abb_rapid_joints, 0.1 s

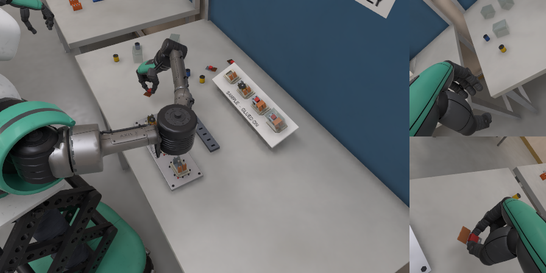R joints 87 34 -85 84 114 -68 -59, 492 -28 73, 0 1 -100, -23 97 1, 2, tips 16 34 124, 16 58 125, 7 45 63, -11 43 56, -22 41 51. L joints 73 116 -60 126 105 -53 -4, 377 412 185, 1 0 -100, -97 26 -1, 39, tips 15 -20 124, 21 -74 125, 4 -74 125, -12 -75 122, -28 -77 109. Torso joints 256. Base. Camera -35 -720 846, 49 40 -77, 65 -76 2
T_ROB_R: MoveAbsJ [87.3,34.0,-84.9,84.4,113.9,-67.9,-59.4], vmax, fine, tool0;
T_ROB_R: g_MoveTo 2.4;
T_ROB_R: Set_thumb [15.8,34.1,123.9];
T_ROB_R: Set_index [16.1,57.9,125.2];
T_ROB_R: Set_middle [6.5,45.0,62.9];
T_ROB_R: Set_ring [-10.5,42.8,55.9];
T_ROB_R: Set_little [-21.9,41.4,50.9];
T_ROB_L: MoveAbsJ [72.6,116.2,-60.4,125.6,105.0,-53.1,-3.6], vmax, fine, tool0;
T_ROB_L: g_MoveTo 39.4;
T_ROB_L: Set_thumb [15.0,-19.6,124.4];
T_ROB_L: Set_index [21.0,-73.9,125.4];
T_ROB_L: Set_middle [4.1,-74.2,125.3];
T_ROB_L: Set_ring [-12.4,-75.1,121.7];
T_ROB_L: Set_little [-27.5,-76.9,109.2];
Set_torso [255.8];
Set_base [0.0,0.0,0.0];

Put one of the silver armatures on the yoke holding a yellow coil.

T_ROB_R: MoveAbsJ [88.9,35.0,-85.1,83.8,119.3,-78.0,-73.2], vmax, fine, tool0;
T_ROB_R: g_MoveTo 0.0;
T_ROB_R: Set_thumb [17.3,47.1,119.9];
T_ROB_R: Set_index [18.2,45.2,120.3];
T_ROB_R: Set_middle [6.5,45.0,62.8];
T_ROB_R: Set_ring [-10.8,43.1,55.5];
T_ROB_R: Set_little [-21.4,41.3,50.8];
T_ROB_L: MoveAbsJ [72.7,116.2,-60.2,125.6,105.1,-53.3,-3.6], vmax, fine, tool0;
T_ROB_L: g_MoveTo 39.7;
T_ROB_L: Set_thumb [15.2,-19.3,124.5];
T_ROB_L: Set_index [20.9,-73.8,125.5];
T_ROB_L: Set_middle [4.1,-74.8,125.3];
T_ROB_L: Set_ring [-12.4,-75.5,121.6];
T_ROB_L: Set_little [-27.3,-77.2,109.1];
Set_torso [254.8];
